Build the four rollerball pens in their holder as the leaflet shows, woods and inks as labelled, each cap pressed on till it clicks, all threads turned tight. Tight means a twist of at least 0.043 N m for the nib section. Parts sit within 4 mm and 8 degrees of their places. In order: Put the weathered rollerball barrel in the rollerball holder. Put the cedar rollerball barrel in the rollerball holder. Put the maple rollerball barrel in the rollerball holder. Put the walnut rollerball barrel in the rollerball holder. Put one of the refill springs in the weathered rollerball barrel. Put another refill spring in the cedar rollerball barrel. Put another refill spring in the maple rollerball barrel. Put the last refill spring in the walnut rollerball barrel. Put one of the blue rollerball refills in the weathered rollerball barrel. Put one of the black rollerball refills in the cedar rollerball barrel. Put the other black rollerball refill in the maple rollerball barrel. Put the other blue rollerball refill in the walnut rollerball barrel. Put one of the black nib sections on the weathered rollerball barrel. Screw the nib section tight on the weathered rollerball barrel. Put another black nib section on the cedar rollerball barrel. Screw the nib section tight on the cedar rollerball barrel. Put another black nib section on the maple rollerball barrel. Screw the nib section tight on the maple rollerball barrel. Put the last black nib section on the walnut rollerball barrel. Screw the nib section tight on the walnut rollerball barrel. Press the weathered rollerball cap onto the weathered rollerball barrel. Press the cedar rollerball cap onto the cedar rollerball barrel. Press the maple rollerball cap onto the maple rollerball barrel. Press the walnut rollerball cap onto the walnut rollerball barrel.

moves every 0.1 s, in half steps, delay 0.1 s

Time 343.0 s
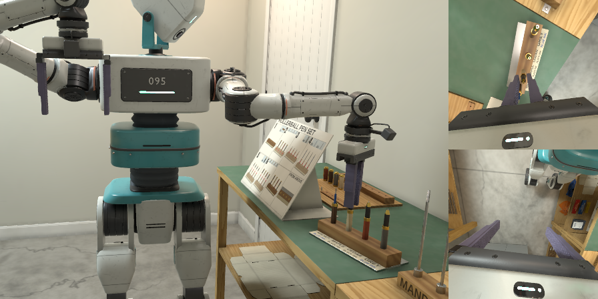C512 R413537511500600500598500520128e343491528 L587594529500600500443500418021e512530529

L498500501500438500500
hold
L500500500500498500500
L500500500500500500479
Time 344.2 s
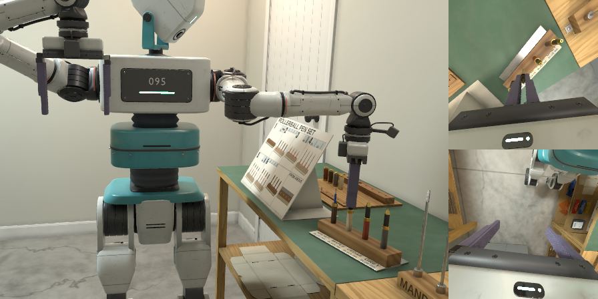C512 R413536511500600500598500520128e343491528 L587594529500600500477500403011e512529529

L502506499500536500500
L500506500500564500500
L500506500500590500500
L500506500500602500500
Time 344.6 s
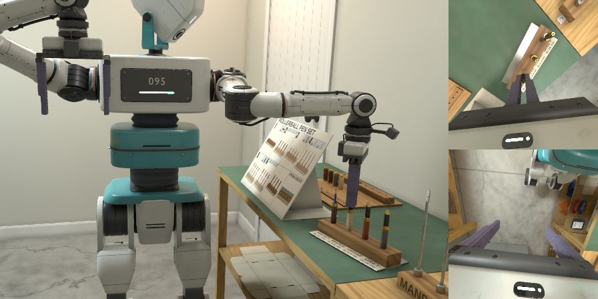C512 R413536511500600500598500520128e343491528 L587594529500600500451500413011e512529529

L500506500500604500500e498506501
L500506500500606500500
L500506500500606500500
L500506500500604500500
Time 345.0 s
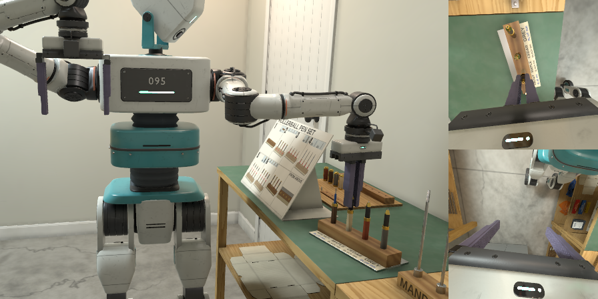C512 R413536511500600500598500520128e343491528 L587594529500600500404500473011e512531529

L500506500500604500500e500502500
L500506500500604500500
L500506500500604500500
L500506500500606500500
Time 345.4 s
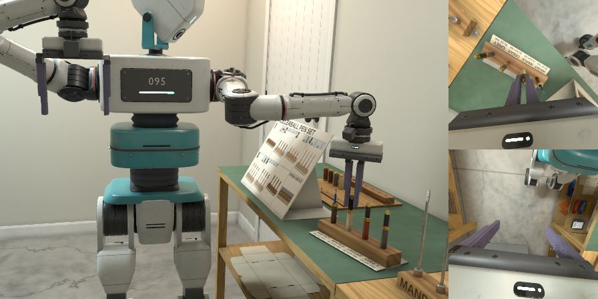C512 R413537511500600500598500520128e343491528 L587594529500600500413500549011e512532529

L500506500500606500500
L500506500500604500500
L500506500500604500500e503508501
L500506500500606500500
